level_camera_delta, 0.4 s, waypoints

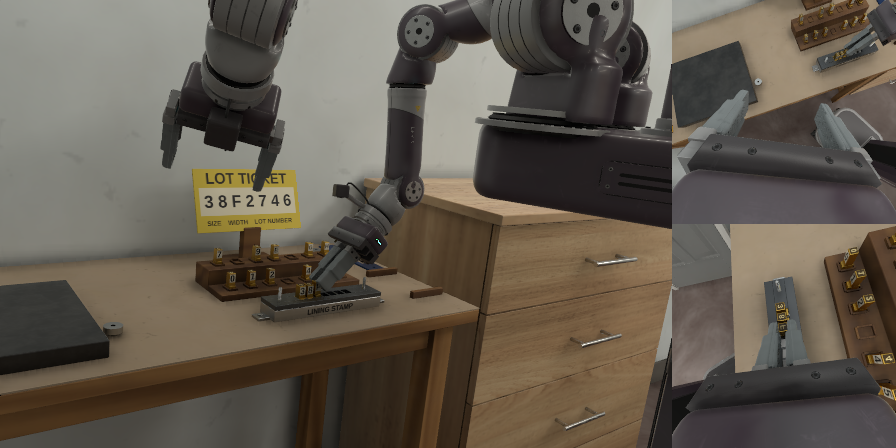R 6 313 1002, -58 71 -40, -57 0 82, 12. L -131 91 697, -23 73 64, 97 19 14, 94. Base. Camera 1147, 2 21 98, 100 -10 0

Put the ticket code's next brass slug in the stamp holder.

R500504499500500500488 L500500500500500500500 B500500500
